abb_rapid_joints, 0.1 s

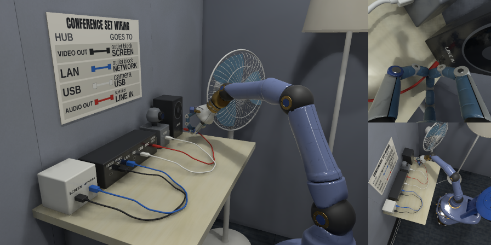R joints 36 23 0 78 31 47 10, 628 -286 42, 67 -1 -74, 36 -87 34, 1, tips 0 -10 133, 5 3 130, -8 6 134. Torso joints 218. Base. Camera 156 792 441, 40 -87 -30, -91 -42 0
MoveAbsJ [35.7,23.1,0.4,77.8,31.3,46.8,10.1], vmax, fine, tool0;
g_MoveTo 1.0;
Set_thumb [0.0,-9.8,133.2];
Set_index [4.8,2.7,130.1];
Set_middle [-8.3,6.0,133.7];
Set_torso [218.1];
Set_base [0.0,0.0,0.0];

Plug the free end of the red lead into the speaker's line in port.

MoveAbsJ [34.2,24.4,-0.7,75.1,28.9,48.6,13.1], vmax, fine, tool0;
g_MoveTo 0.0;
Set_thumb [0.0,-2.7,128.1];
Set_index [-0.2,-0.3,126.9];
Set_middle [0.7,-1.0,126.5];
Set_base [0.2,0.0,0.0];
